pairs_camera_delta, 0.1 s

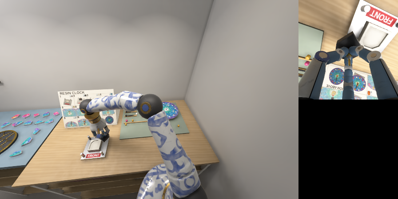R -301 228 653, 0 77 64, -100 -4 5, 3, tips 0 -8 146, 9 5 146, -10 6 146. Base. Camera 705, 0 -77 -64

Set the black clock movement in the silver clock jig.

position x=-36 y=+14 z=-14 rotation rx=+0.0 ry=-17.3 rz=-13.6 grip=+2 thumb thumb_x=+0 thumb_y=+15 thumb_z=-9 index index_x=-21 index_y=-9 index_z=-14 middle middle_x=+21 middle_y=-11 middle_z=-14 | base forward=+0 left=+0 turn_left=+0.0
